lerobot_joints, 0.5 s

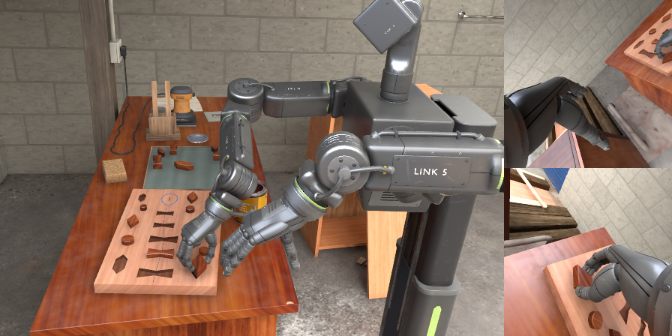R joints 91 0 -107 93 51 -60 80, 472 158 51, 0 0 -100, 87 49 0, 27, tips 13 19 104, 20 59 105, 6 59 105, -8 35 47, -18 35 43. L joints 46 127 -39 123 113 -50 9, 353 447 272, 0 0 -100, -100 0 0, 81, tips 13 10 103, 18 -89 104, 3 -90 105, -11 -90 102, -24 -88 86. Torso joints 788. Base. Camera 393 1040 720, -3 -90 -44, -100 1 4
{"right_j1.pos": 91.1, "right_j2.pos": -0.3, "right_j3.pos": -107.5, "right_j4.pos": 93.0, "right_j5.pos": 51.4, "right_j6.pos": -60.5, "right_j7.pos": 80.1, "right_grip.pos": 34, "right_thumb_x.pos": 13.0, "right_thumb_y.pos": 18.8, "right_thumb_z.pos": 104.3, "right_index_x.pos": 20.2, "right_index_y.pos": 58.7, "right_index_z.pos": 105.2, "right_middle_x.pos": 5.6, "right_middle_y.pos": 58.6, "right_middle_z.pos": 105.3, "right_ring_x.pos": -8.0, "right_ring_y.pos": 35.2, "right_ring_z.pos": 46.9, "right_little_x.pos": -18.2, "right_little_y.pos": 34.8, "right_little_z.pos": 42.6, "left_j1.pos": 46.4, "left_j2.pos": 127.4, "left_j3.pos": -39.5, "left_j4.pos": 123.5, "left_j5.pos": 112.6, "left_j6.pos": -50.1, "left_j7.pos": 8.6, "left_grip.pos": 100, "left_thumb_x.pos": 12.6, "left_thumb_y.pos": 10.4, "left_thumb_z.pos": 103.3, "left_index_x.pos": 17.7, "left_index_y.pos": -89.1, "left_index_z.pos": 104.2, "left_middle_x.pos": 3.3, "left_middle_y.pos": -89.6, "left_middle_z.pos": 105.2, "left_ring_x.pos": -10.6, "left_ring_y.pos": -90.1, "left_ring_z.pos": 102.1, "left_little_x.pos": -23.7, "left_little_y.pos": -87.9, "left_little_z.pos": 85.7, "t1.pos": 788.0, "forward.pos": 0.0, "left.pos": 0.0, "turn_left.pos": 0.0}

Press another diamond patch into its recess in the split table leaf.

{"right_j1.pos": 90.3, "right_j2.pos": -0.3, "right_j3.pos": -107.8, "right_j4.pos": 92.3, "right_j5.pos": 50.6, "right_j6.pos": -60.0, "right_j7.pos": 80.0, "right_grip.pos": 16, "right_thumb_x.pos": 13.8, "right_thumb_y.pos": 29.6, "right_thumb_z.pos": 102.1, "right_index_x.pos": 19.6, "right_index_y.pos": 53.2, "right_index_z.pos": 104.1, "right_middle_x.pos": 5.3, "right_middle_y.pos": 52.9, "right_middle_z.pos": 103.7, "right_ring_x.pos": -8.1, "right_ring_y.pos": 34.9, "right_ring_z.pos": 47.1, "right_little_x.pos": -17.9, "right_little_y.pos": 34.4, "right_little_z.pos": 43.4, "left_j1.pos": 46.4, "left_j2.pos": 127.4, "left_j3.pos": -39.5, "left_j4.pos": 123.5, "left_j5.pos": 112.6, "left_j6.pos": -50.1, "left_j7.pos": 8.6, "left_grip.pos": 100, "left_thumb_x.pos": 12.6, "left_thumb_y.pos": 10.4, "left_thumb_z.pos": 103.3, "left_index_x.pos": 17.7, "left_index_y.pos": -89.1, "left_index_z.pos": 104.2, "left_middle_x.pos": 3.3, "left_middle_y.pos": -89.6, "left_middle_z.pos": 105.2, "left_ring_x.pos": -10.6, "left_ring_y.pos": -90.1, "left_ring_z.pos": 102.1, "left_little_x.pos": -23.7, "left_little_y.pos": -87.9, "left_little_z.pos": 85.7, "t1.pos": 788.0, "forward.pos": 0.0, "left.pos": -0.1, "turn_left.pos": 0.0}
